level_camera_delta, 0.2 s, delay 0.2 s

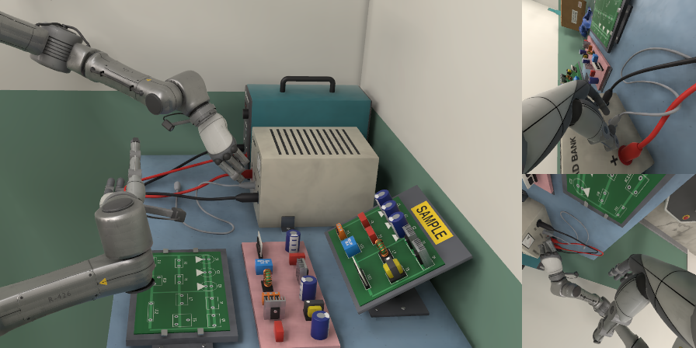R -215 498 1142, -4 -47 88, -31 84 44, 104, tips 9 -10 133, 25 112 135, 7 113 135, -11 113 131. L -21 637 1441, 57 77 27, -26 -14 95, 12, tips 17 -32 122, 18 -72 123, 7 -48 72, -11 -45 64. Base. Camera 723, 2 40 91, 100 -4 0

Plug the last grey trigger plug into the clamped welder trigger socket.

R500500500500500500500i500500500r500500500 L453496523499454494502t499503500i500500501m500501508r500501506 B500500500
